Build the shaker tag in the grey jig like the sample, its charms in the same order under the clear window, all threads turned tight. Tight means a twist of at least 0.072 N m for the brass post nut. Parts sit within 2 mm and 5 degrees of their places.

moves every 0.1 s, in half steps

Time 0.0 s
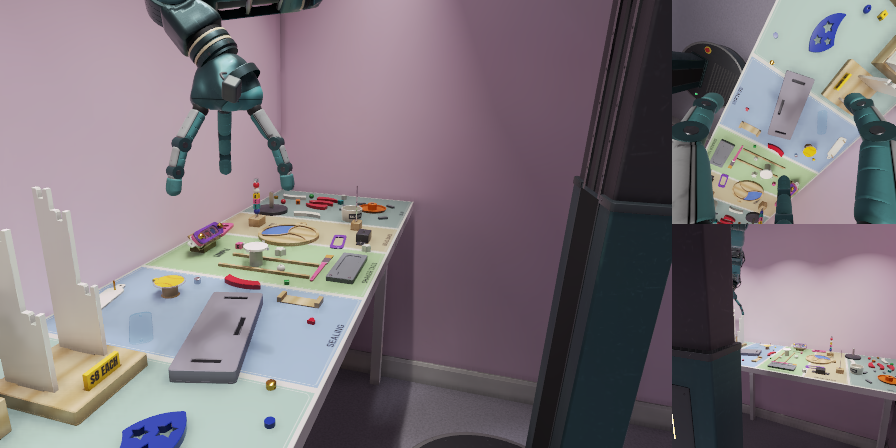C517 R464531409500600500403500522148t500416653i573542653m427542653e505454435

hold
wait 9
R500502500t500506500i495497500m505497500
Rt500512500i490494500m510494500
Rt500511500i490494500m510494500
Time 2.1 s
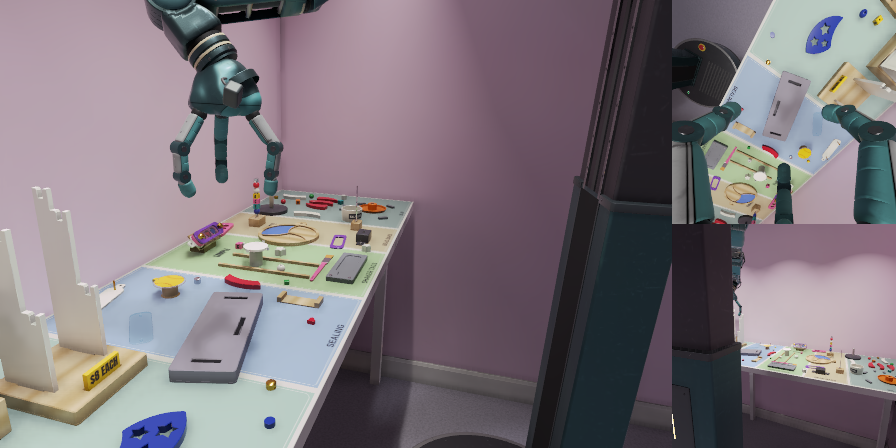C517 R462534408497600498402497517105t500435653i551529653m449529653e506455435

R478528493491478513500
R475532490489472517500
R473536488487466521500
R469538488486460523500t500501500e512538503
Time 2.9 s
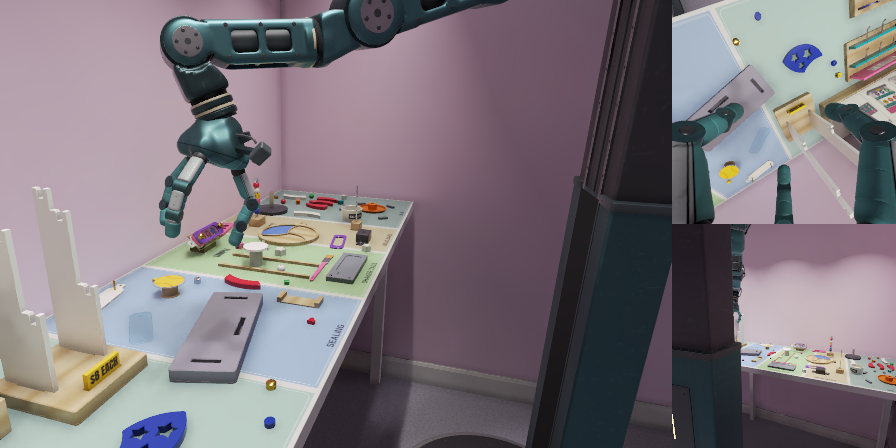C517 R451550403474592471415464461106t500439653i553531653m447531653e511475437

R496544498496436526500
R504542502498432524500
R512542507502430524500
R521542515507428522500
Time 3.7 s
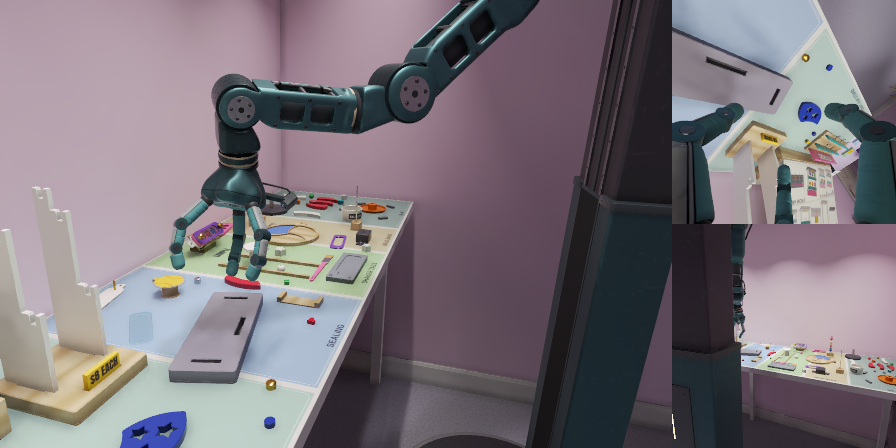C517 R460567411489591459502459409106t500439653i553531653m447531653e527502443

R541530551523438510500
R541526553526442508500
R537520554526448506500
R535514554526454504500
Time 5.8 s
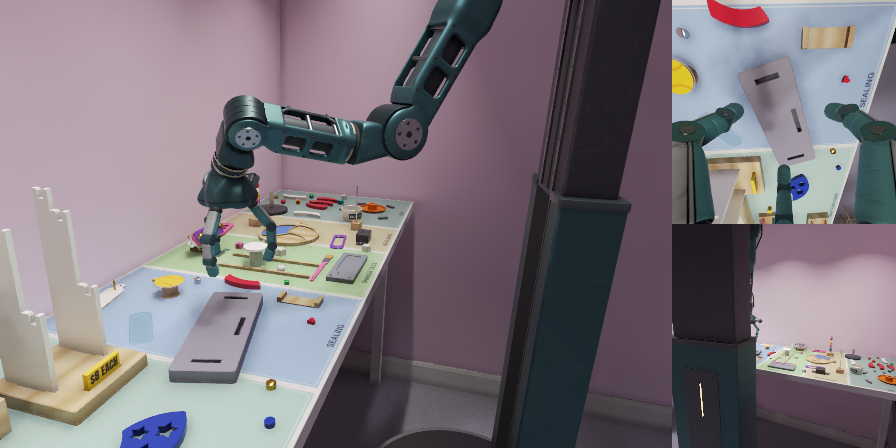C517 R454573439503600496568495426106t500439653i553531653m447531653e527519454

B564501507
B567501508
B568501506
B566500505
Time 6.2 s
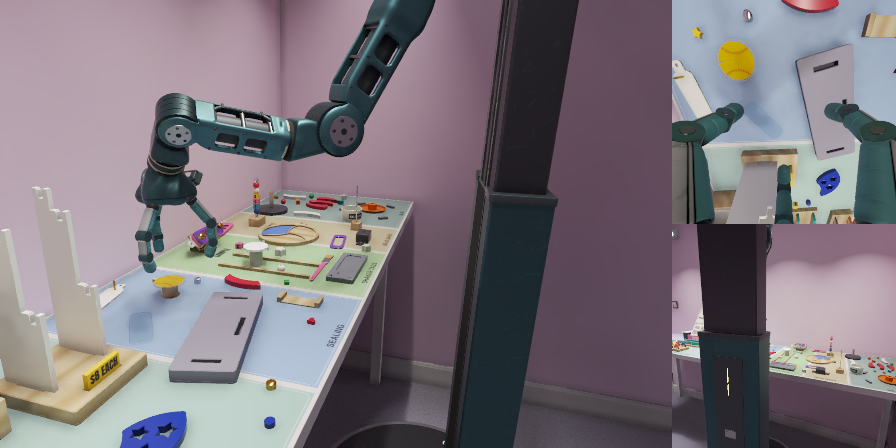C517 R426573442504600496569495428106t500439653i553531653m447531653e500519458

B563500505
B558500506
B550500507
B541500505
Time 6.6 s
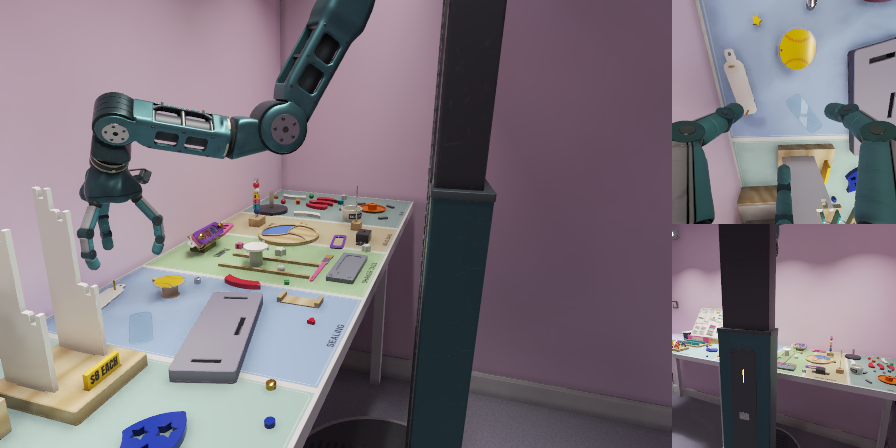C517 R403574444504600496570494429106t500439653i553531653m447531653e475519462

B532500504
B521500502
B510500501
hold
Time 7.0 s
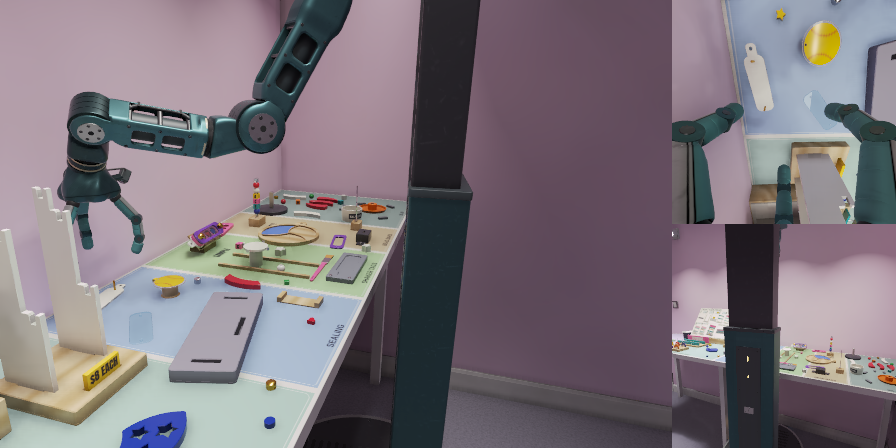C517 R395574444504600496571494429106t500439653i553531653m447531653e465519463

hold
hold
hold
hold
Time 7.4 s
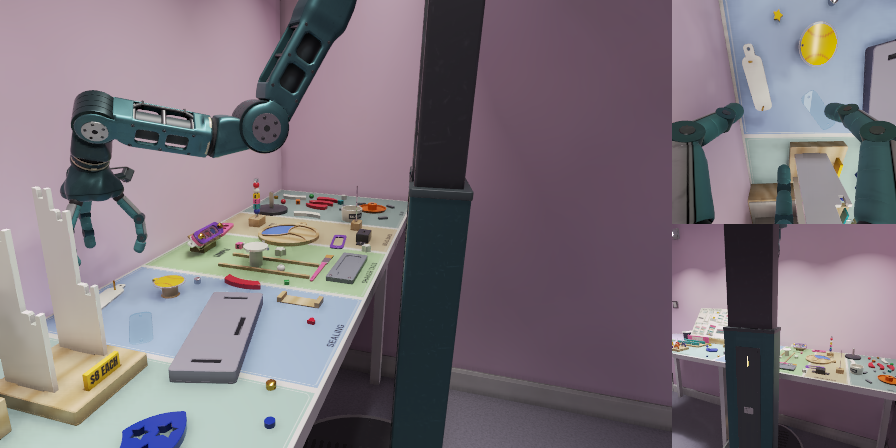C517 R396573444504600496571495429106t500439653i553531653m447531653e466519463

hold
hold
hold
hold
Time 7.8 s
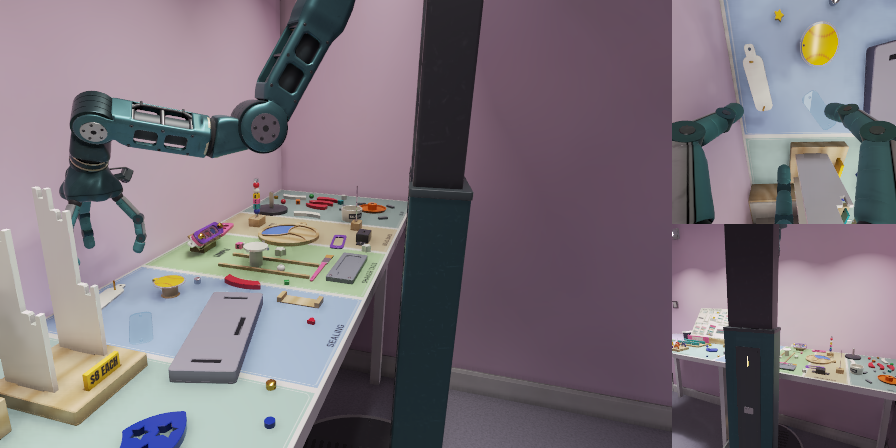C517 R396573444504600496571495429106t500439653i553531653m447531653e466519463

R500508500e500508500
R498524500e500522500
R500538500e500536500
R500546500e500542500
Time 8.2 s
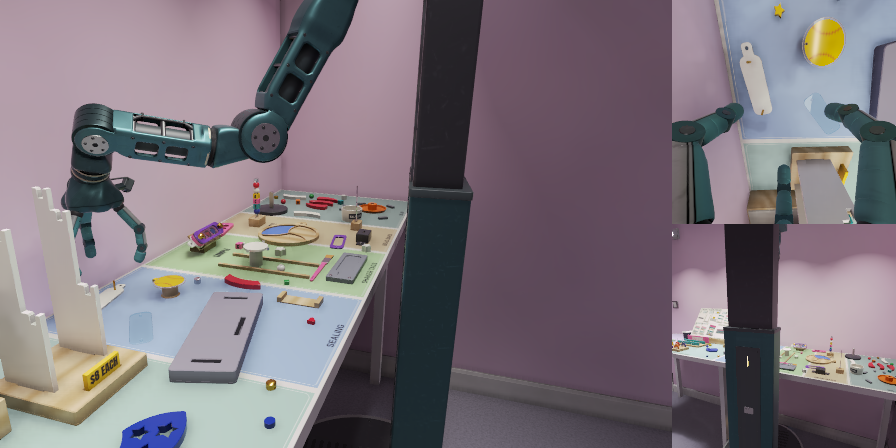C517 R396579444504600496571495429106t500439653i553531653m447531653e466523463

R500548500e500542500
R500542500e500542500
R500530500e500542500
hold
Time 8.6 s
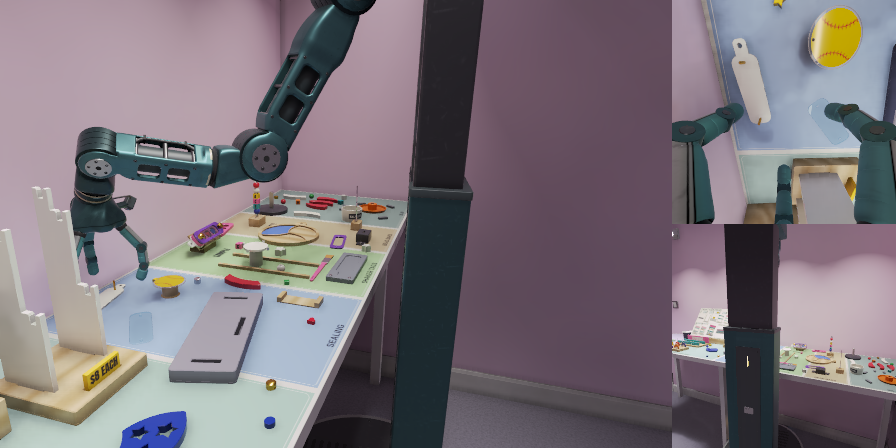C517 R396588444504600496571495429106t500439653i553531653m447531653e466532463

hold
hold
hold
hold
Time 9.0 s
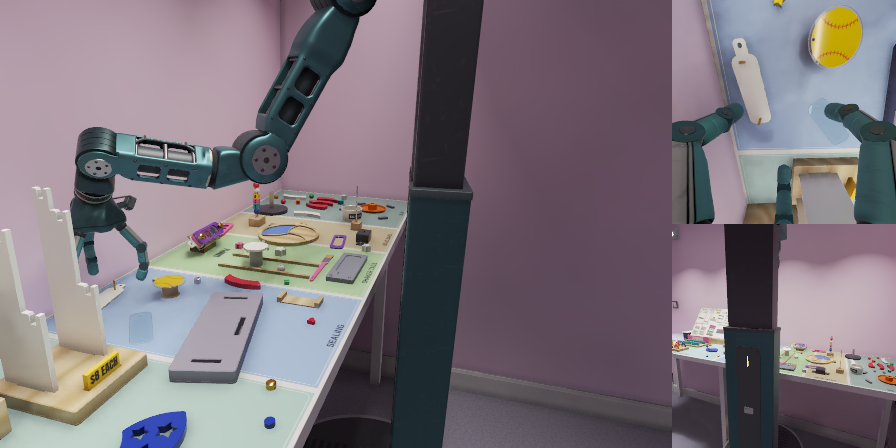C517 R396587444504600496571495429106t500439653i553531653m447531653e466533463

R494506500
R486510497
R476514494
R472516492
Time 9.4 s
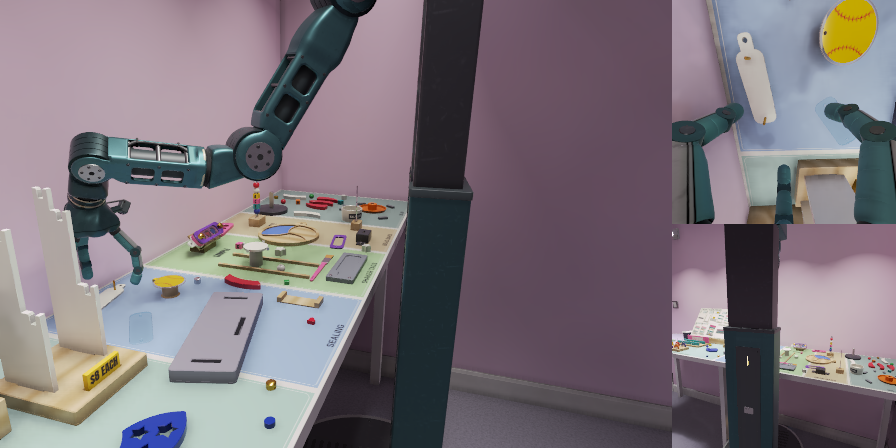C517 R393590444504600496571495429106t500439653i553531653m447531653e463531462

R478512495
R486508497500502500500
R494504498
hold
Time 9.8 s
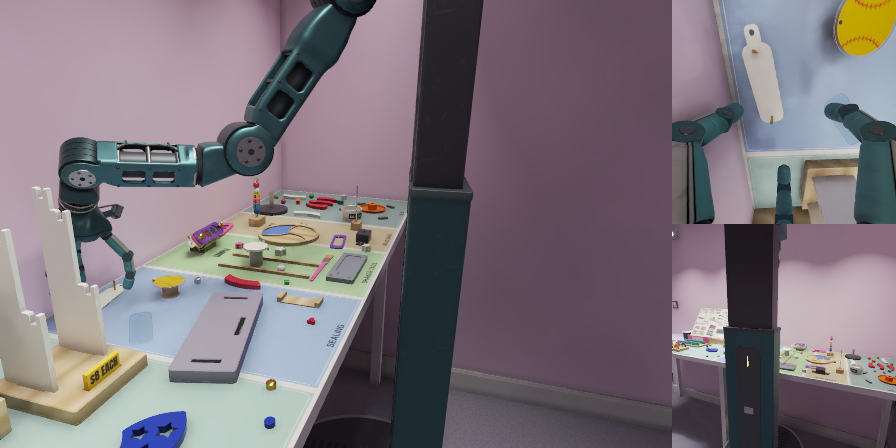C517 R390591443504600496570494429106t500439653i553531653m447531653e460529461

hold
R500500500
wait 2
R499514508
R501528516
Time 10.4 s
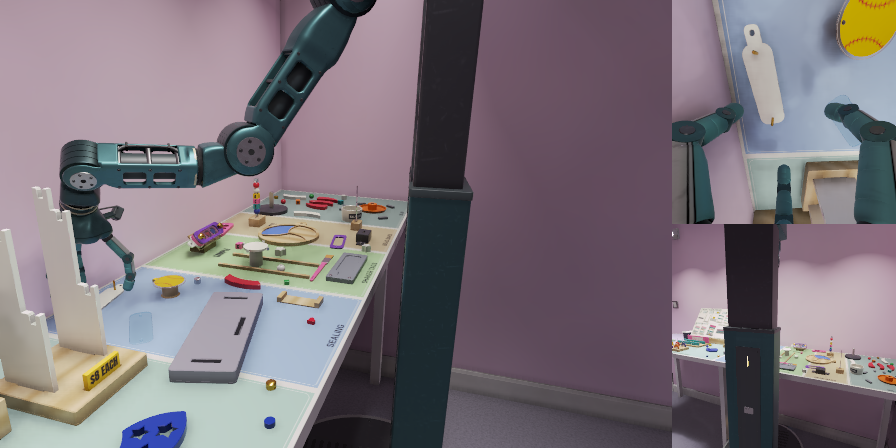C517 R390593444504600496570495429106t500439653i553531653m447531653e460529461

R503540516
R501542510
R502534504
R500522500
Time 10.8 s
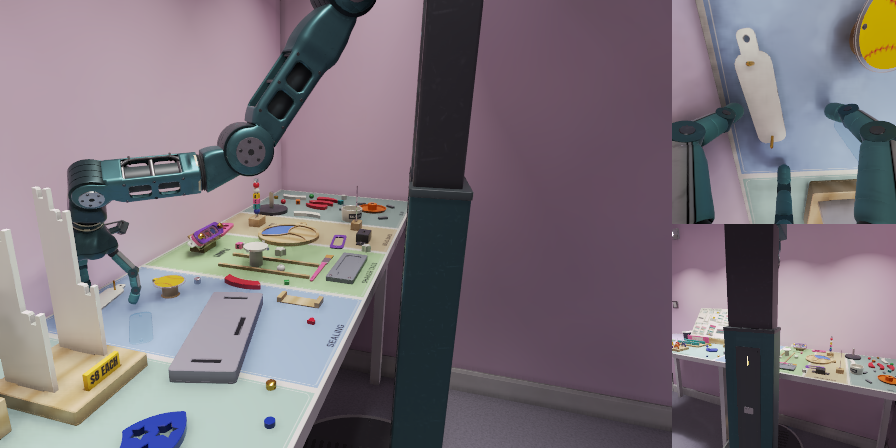C517 R390601446504600496570494429106t500439653i553531653m447531653e460529462

hold
R500502500
hold
hold
R506500500
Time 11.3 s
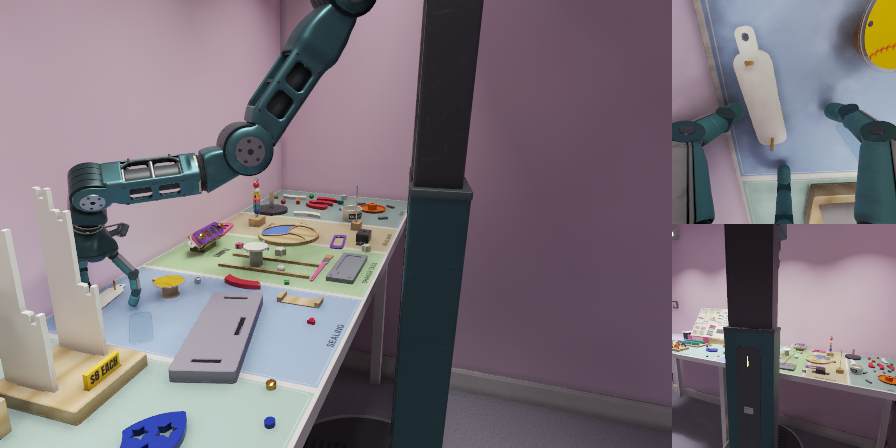C517 R390602446504600496570495429106t500439653i553531653m447531653e459529461

R512500499
R516500497
R516500499
R516500499
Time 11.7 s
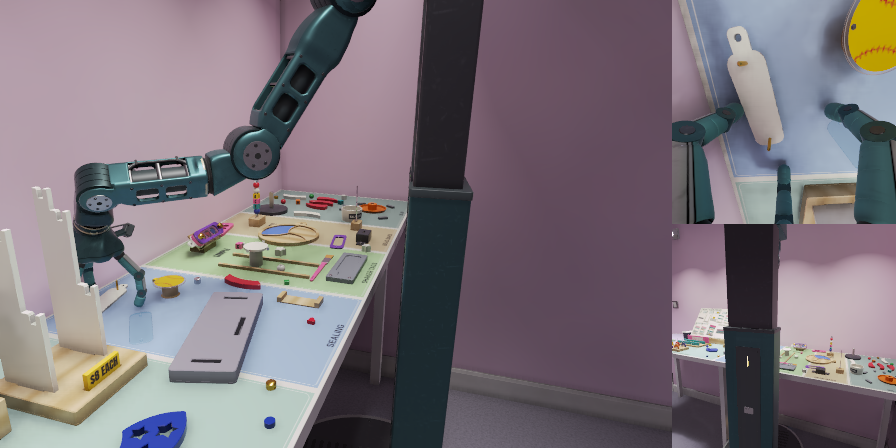C517 R394602445504600496570495429106t500439653i553531653m447531653e462531462

R516500499
R516502499
R516500499
R514500499
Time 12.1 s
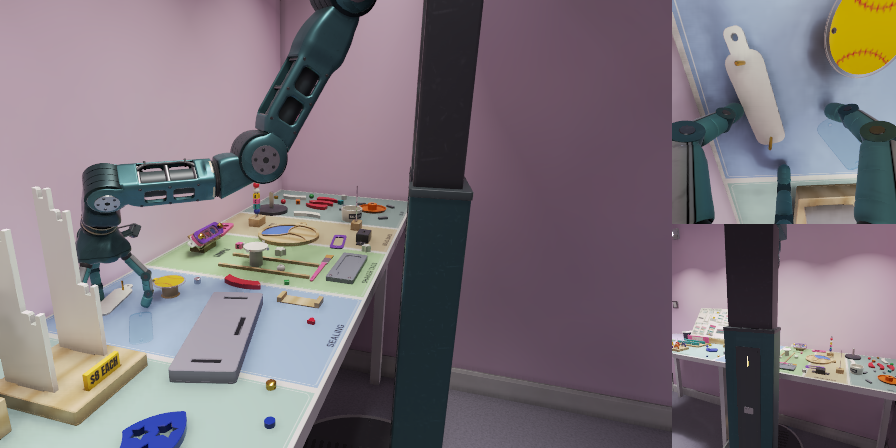C517 R397602445504600496570495429106t500439653i553531653m447531653e465533463

R514500499
hold
hold
R498494500
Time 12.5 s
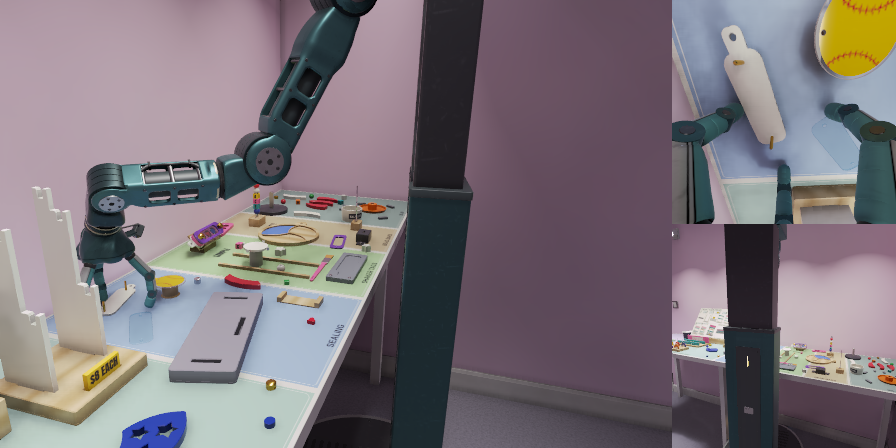C517 R398601445504600496570495429106t500439653i553531653m447531653e467534463

R496484502
R496472502
R498466500
R500466500
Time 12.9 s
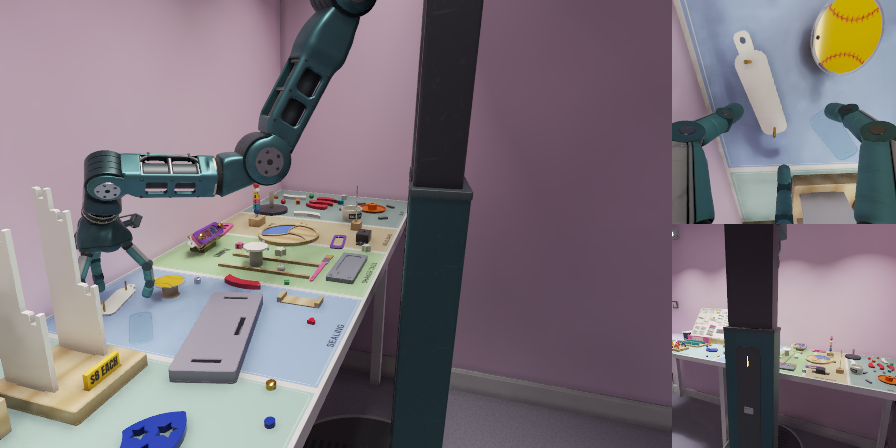C517 R398596445504600496570495429106t500439653i553531653m447531653e467534463

R502468500
R502478500
R500488500
hold
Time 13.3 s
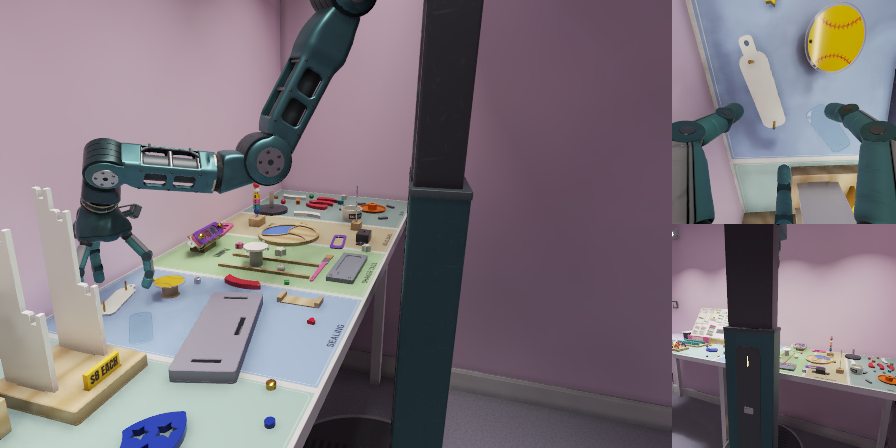C517 R398591445504600496570495429106t500439653i553531653m447531653e467534464

hold
R500500500
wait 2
R496504500502490502500t500505500i496498500m504498500
R492510501502482504500t500511500i491495500m509495500
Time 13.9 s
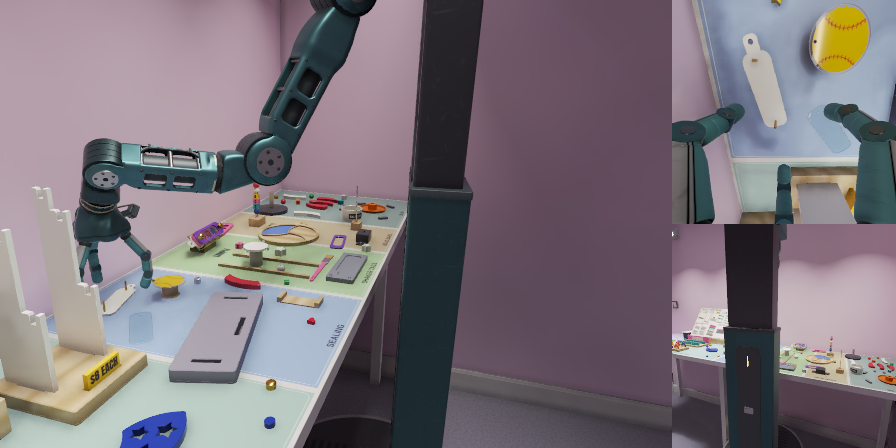C517 R397592445503600497573496432101t500442653i551530653m449530653e467534464

R490516503504472504500t500511500i490494500m510494500
R486518503504468506500i490494500m510494500
R488516501502472504500t500504500i490494496m510494496
R492510501502482504500t500506499i490494491m510494491
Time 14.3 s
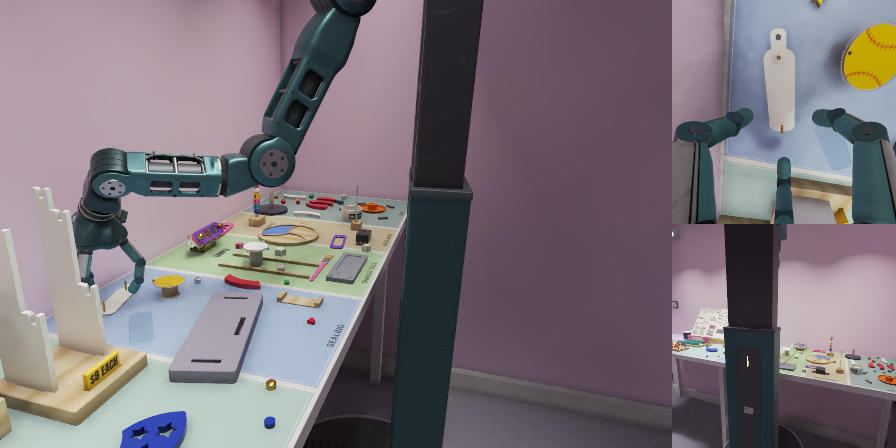C517 R395595445501600500586499448074t500452653i538522651m462522651e469535465

R496504502502492502500t500510492i490494487m510494487
R500502500t500512488i496498493m504498493
Rt500511486i496498493m504498493
Rt500504494
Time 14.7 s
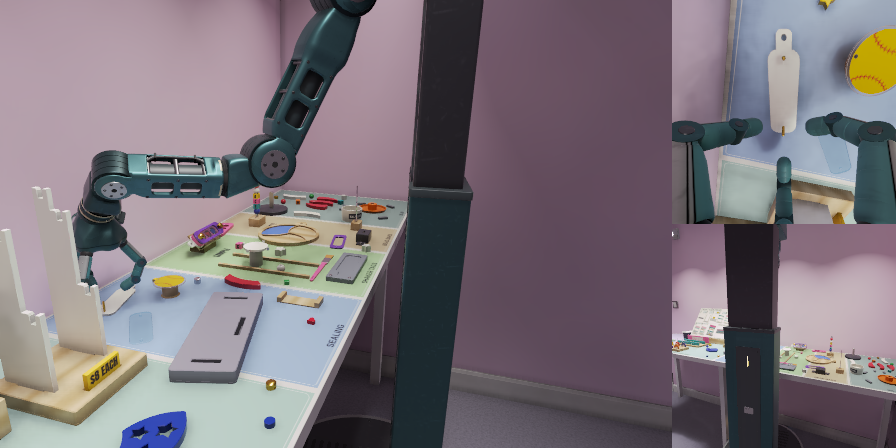C517 R394596446500600500587500450052t500466639i530517639m470517639e469535465

Rt500501498i498499496m502499496
Rt500500499
Rt500502498
Rt500501502i497498499m503498499
